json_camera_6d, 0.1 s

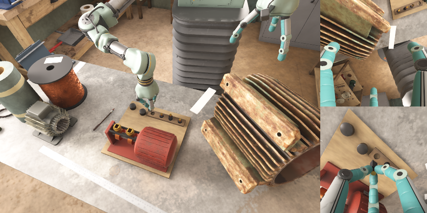R -47 -5 854, 5 61 79, 98 11 -15, 6, tips 0 -11 146, 9 5 146, -9 5 146. L 303 -197 574, 5 61 79, -99 -10 14, 142, tips 0 82 147, 71 -41 147, -71 -41 147. Camera 768, -5 -61 -79
{"right": {"position": [-0.047, -0.005, 0.854], "rotation": [0.174, -0.786, 0.594, 0.983, 0.107, -0.147], "gripper": 0.006, "thumb": [0.000, -0.011, 0.146], "index": [0.009, 0.005, 0.146], "middle": [-0.009, 0.005, 0.146]}, "left": {"position": [0.303, -0.197, 0.574], "rotation": [-0.164, 0.788, -0.594, -0.985, -0.098, 0.141], "gripper": 0.142, "thumb": [0.000, 0.082, 0.147], "index": [0.071, -0.041, 0.147], "middle": [-0.071, -0.041, 0.147]}}

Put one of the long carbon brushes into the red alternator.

{"right": {"position": [-0.081, 0.002, 0.802], "rotation": [-0.207, -0.769, 0.605, 0.977, -0.195, 0.085], "gripper": 0.000, "thumb": [0.000, -0.009, 0.145], "index": [0.004, 0.003, 0.143], "middle": [-0.005, 0.003, 0.144]}, "left": {"position": [0.303, -0.197, 0.574], "rotation": [-0.164, 0.788, -0.594, -0.985, -0.098, 0.143], "gripper": 0.142, "thumb": [0.000, 0.082, 0.147], "index": [0.071, -0.041, 0.147], "middle": [-0.071, -0.041, 0.147]}}
